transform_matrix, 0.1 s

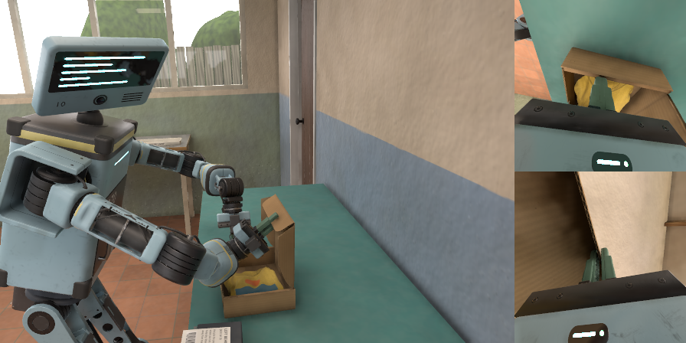R 575 -81 245, 80 4 60, -60 -4 80, 6. L 455 78 80, 2 -34 -94, 100 8 0, 0. Base. Camera 433 -1147 693, 8 96 -27, 99 -9 -3
right matrix: -0.056 -0.596 0.801 0.575 0.998 -0.042 0.038 -0.081 0.011 0.802 0.597 0.245; gripper: 0.006
left matrix: -0.073 0.997 0.024 0.455 0.937 0.077 -0.341 0.078 -0.342 -0.002 -0.940 0.080; gripper: 0.000
base: 0.000 0.000 0.000

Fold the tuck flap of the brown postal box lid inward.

right matrix: -0.055 -0.529 0.847 0.574 0.998 -0.034 0.044 -0.081 0.005 0.848 0.530 0.248; gripper: 0.009
left matrix: -0.075 0.997 0.020 0.454 0.938 0.077 -0.337 0.079 -0.338 -0.006 -0.941 0.078
